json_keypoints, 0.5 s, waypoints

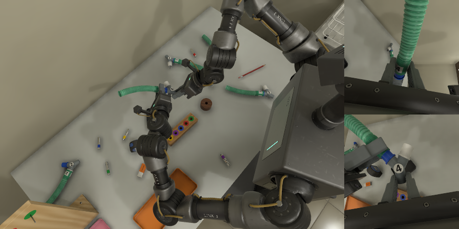R 518 -64 185, 59 27 -76, 4 -95 -31, 19. L 582 -44 214, 39 -86 -33, -27 -45 85, 25. Base. Camera 339 402 1076, 16 -38 -91, -93 -37 -1
{"right": {"points": [447.1, -97.0, 275.4, 517.7, -45.6, 190.8, 519.2, -82.5, 178.6]}, "left": {"points": [535.9, 59.0, 254.5, 576.3, -54.3, 233.7, 588.5, -33.8, 195.0]}, "base": [0.0, 0.0, 0.000]}

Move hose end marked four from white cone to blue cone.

{"right": {"points": [448.4, -95.8, 276.2, 519.9, -53.1, 189.2, 520.7, -72.1, 182.9]}, "left": {"points": [524.2, 55.9, 223.6, 559.1, -58.8, 212.8, 567.0, -52.9, 194.9]}, "base": [0.1, 0.0, 0.000]}
